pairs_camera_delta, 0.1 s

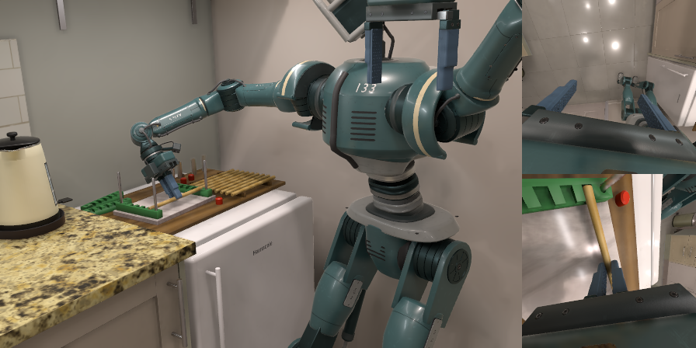R -248 64 1601, 49 87 -8, 66 -44 -61, 11. L 195 -128 733, 4 96 27, -56 -20 81, 110. Base. Camera 535, -4 -96 -27

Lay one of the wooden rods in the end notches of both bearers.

R: position x=+0 y=+3 z=+1 grip=+15 | L: position x=+0 y=+0 z=+0 | base forward=+0 left=+0 turn_left=+0.0
